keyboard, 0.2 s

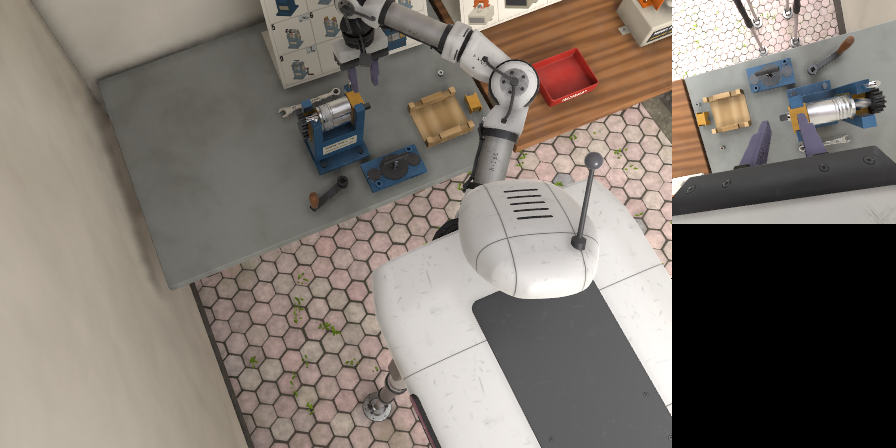R 51 1344 818, 12 95 -29, -93 0 -38, 38. Base. Camera 1587, -1 94 34, 100 1 0

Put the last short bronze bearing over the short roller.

> d52 f4 s11 i6 e1 j2 z11
